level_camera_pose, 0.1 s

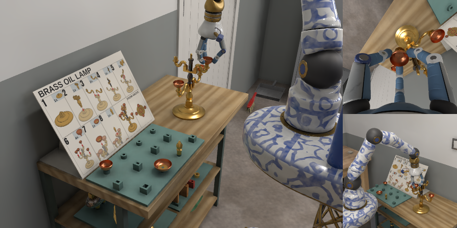R 140 462 1233, -5 100 6, -96 -7 27, 36, tips 0 -27 146, 22 11 146, -23 12 146. Base. Camera 712, 1 49 87, 100 -1 0
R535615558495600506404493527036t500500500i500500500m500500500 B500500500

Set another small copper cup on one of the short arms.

R535616558495600506404493528038t500499500i501501500m499501500
